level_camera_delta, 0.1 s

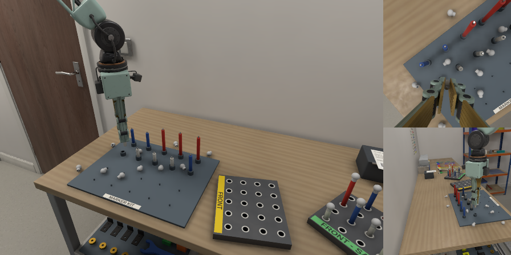R -241 441 740, 0 100 0, 38 0 -92, 10. Base. Camera 547, 0 48 87, 100 -1 0

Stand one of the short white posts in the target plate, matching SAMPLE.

R541488470500500500490 B500500500
